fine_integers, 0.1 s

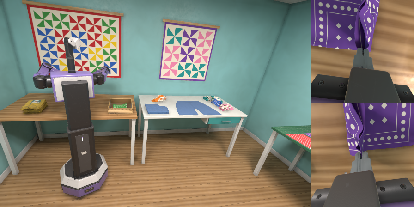R 478 -142 128, -22 3 -98, 27 96 -3, 3. L 334 -97 131, 30 -16 -94, -39 -92 3, 2. Base. Camera -1516 112 881, 76 -52 -39, -53 -84 9
47789,-14188,12756,-4042,-28948,60,279,33381,-9730,13129,29395,-5927,5091,167,0,0,0

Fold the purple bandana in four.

47125,-16105,12739,-4672,-28851,-11,516,32879,-11061,13116,29236,-6429,5052,0,172,2,247
